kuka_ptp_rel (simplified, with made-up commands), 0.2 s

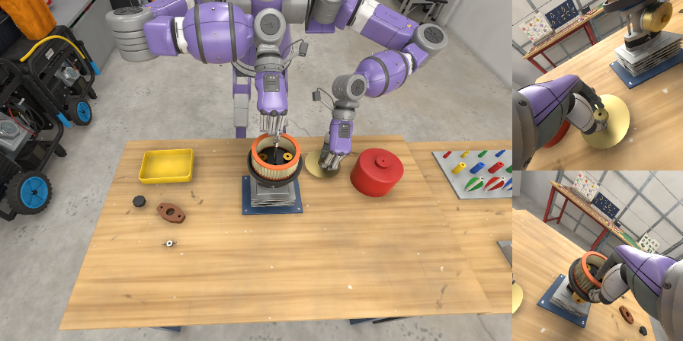R joints 130 26 -88 119 52 -93 91, 520 4 200, 17 0 -98, 98 1 17, 13, tips 15 27 124, 15 66 126, 6 43 74, -10 40 66. L joints 94 65 -80 130 37 -65 76, 472 174 28, 0 -14 -99, -100 0 0, 21, tips 15 -26 124, 24 -62 126, 6 -62 124, -10 -44 56. Torso joints 340. Base. Camera 939 -57 631, -59 2 -81, 3 100 1

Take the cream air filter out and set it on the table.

L: PTP_REL {A1 -1.07, A2 -0.26, A3 -0.35, A4 -0.66, A5 -1.33, A6 0.80, A7 0.30}
L: GRIP(6.6)
